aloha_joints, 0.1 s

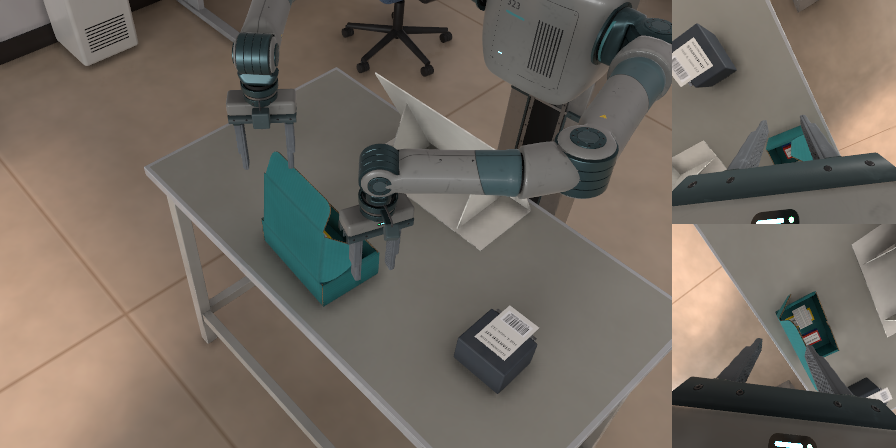R joints 105 24 -103 64 -74 90 -7, 743 -193 300, -1 2 -100, -72 69 2, 80. L joints 94 16 -95 65 -85 88 -65, 741 101 214, 0 0 -100, 92 -40 0, 60. Torso joints 758. Base. Camera 1395 643 1285, -48 -47 -75, -71 71 1
[1.644, 0.288, -1.658, 1.132, -1.482, 1.538, -1.138, 0.47, 1.831, 0.418, -1.790, 1.123, -1.289, 1.574, -0.123, 0.62, 0.758, 0.000, 0.000, 0.000]

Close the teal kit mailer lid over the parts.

[1.644, 0.289, -1.657, 1.133, -1.482, 1.539, -1.148, 0.49, 1.811, 0.431, -1.791, 1.211, -1.332, 1.537, -0.243, 0.65, 0.757, 0.000, 0.000, 0.000]
